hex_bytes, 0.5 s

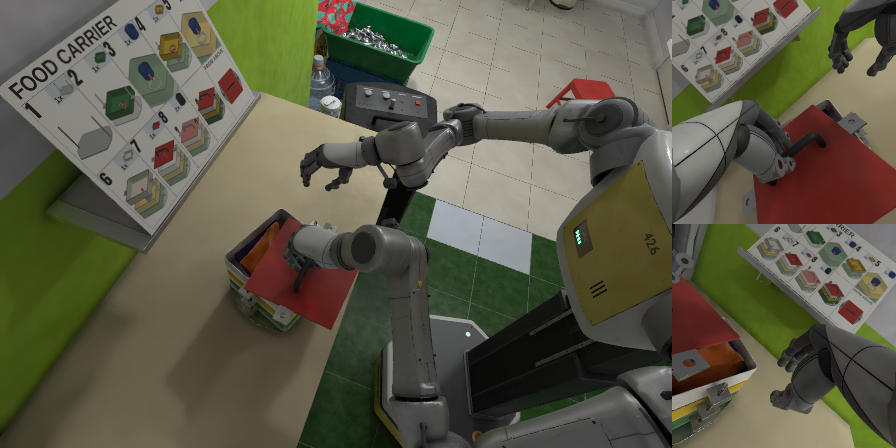R 60 744 600, -30 95 3, -95 -30 8, 39, tips 14 23 134, 25 78 136, 7 78 135, -11 78 132. L 42 725 380, -7 100 4, 86 8 -50, 9, tips 16 -36 134, 25 -62 135, 7 -60 135, -12 -59 131. Base. Camera 1817, 11 83 54, 99 -14 0

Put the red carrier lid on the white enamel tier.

7FA8018038008008009F38008008008008008008008008008008008009414E598F7F983AAA8FFF80080080D800800800800800800800800800800800800
